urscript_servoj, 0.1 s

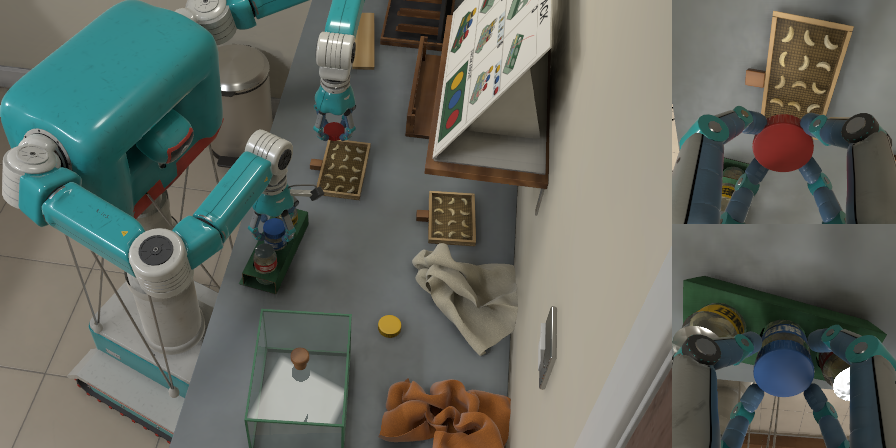R joints 85 26 -65 100 87 -97 -163, 392 -17 91, 0 0 -100, -30 -95 0, 51, tips 0 -32 123, 33 0 123, 0 33 123, -33 0 123. L joints 90 73 -73 123 -76 87 145, 378 245 139, -1 0 -100, 25 97 -1, 39, tips 0 26 123, 27 0 123, 0 -26 122, -25 0 123. Torso joints 404. Base. Camera 1062 -912 1419, -33 56 -76, 86 51 0
servoj([1.4850, 0.4545, -1.1356, 1.7426, 1.5226, -1.7004, -2.8447]) # right
rq_move(152) # right
set_thumb([0.000, -0.032, 0.123]) # right
set_index([0.033, 0.000, 0.123]) # right
set_middle([0.000, 0.033, 0.123]) # right
set_ring([-0.033, 0.000, 0.123]) # right
servoj([1.5667, 1.2707, -1.2760, 2.1488, -1.3283, 1.5204, 2.5261]) # left
rq_move(177) # left
set_thumb([0.000, 0.026, 0.123]) # left
set_index([0.027, 0.000, 0.123]) # left
set_middle([0.000, -0.026, 0.122]) # left
set_ring([-0.025, 0.000, 0.123]) # left
set_torso([0.404])
set_base([0.000, 0.000, 0.0000])

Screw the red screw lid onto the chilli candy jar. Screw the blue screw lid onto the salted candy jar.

servoj([1.4849, 0.4544, -1.1355, 1.7426, 1.5225, -1.7004, -2.8438]) # right
rq_move(170) # right
set_thumb([0.000, -0.027, 0.123]) # right
set_index([0.028, 0.000, 0.123]) # right
set_middle([0.000, 0.027, 0.123]) # right
set_ring([-0.028, 0.000, 0.123]) # right
rq_move(207) # left
set_thumb([0.001, 0.010, 0.116]) # left
set_index([0.002, 0.000, 0.111]) # left
set_middle([0.006, -0.003, 0.111]) # left
set_ring([-0.006, 0.000, 0.114]) # left
set_base([0.000, 0.000, -0.0001])
